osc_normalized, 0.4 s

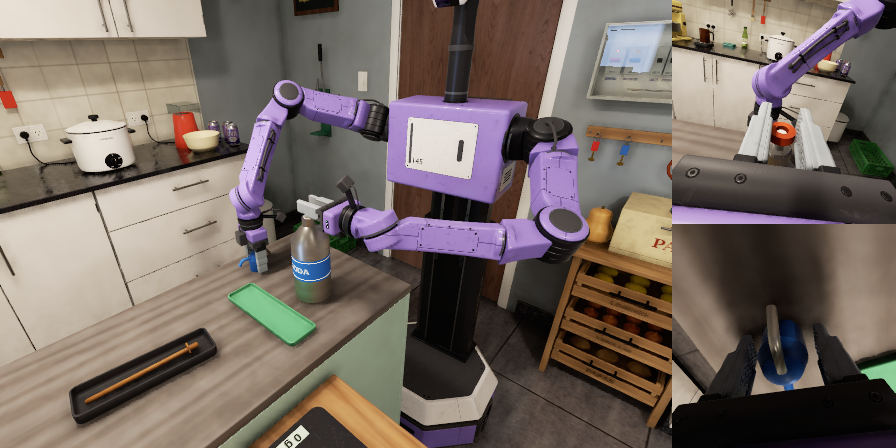R 524 -357 19, 0 0 -100, 25 97 0, 61. L 512 -141 259, -5 -100 0, -100 5 1, 27. Base. Camera 1056 402 588, -68 -58 -45, -63 77 -3

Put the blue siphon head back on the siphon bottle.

[0.002, 0.000, -0.001, 0.000, 0.000, 0.000, 0.83, 0.000, 0.000, 0.000, 0.000, 0.000, 0.000, 0.59, 0.000, 0.000, 0.000]
